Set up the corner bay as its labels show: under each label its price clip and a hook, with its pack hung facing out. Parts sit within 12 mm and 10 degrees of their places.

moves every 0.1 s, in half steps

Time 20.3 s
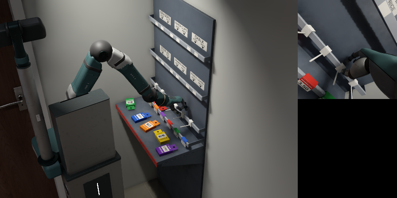C535 R534789634534594499584470545007t519543623i521586626m506543574e442677601

R503534500
R499520499
hold
R500500500
Rt500501500
Rt502510496i500494500
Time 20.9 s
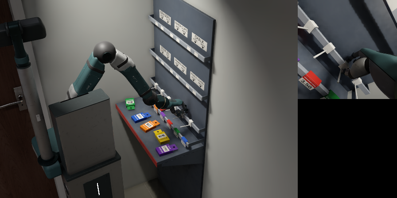C535 R534793634535594499584470545006t519544623i521585626m506543574e446679602

Rt502512495i500493500
Rt502511495i500493500
Rt501507496i500494500
R500500500t501507496i500493500
Rt501508495i500493499
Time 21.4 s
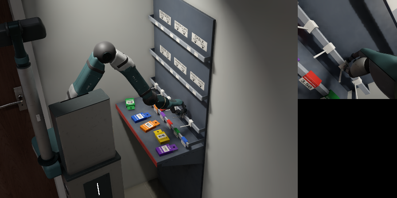C535 R533793634534594499584470545000t521555618i521579626m506543574e446679602

Rt501511493
Rt502512492
Rt502511493
Rt502509494
hold
hold
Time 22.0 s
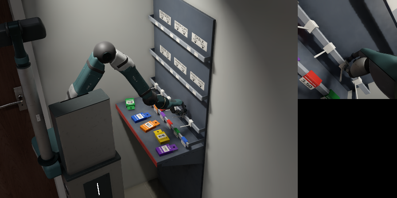C535 R533793634534594499584470545000t521556617i522580626m506543574e446679602

R501478501
R500456500
R496438493
R491430487499502499500
R484414479
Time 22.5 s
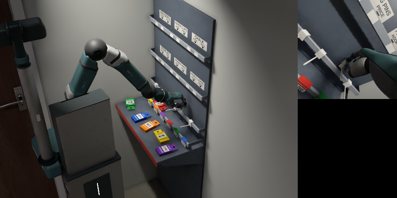C535 R532780632535594499584469545000t521557616i522581625m506543574e437674599

R479404473497502497500
R476398470497502494500
R478398469497502494500
R478398469497502497500
R483398472497502497500
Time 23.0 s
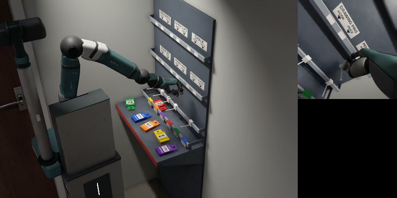C535 R526753624539592496583467544000t521557616i522581625m506543574e414666590

R504400483496500496500
R526408496493498493500
R541434506495496494500
R540460512496496493500
R528482510
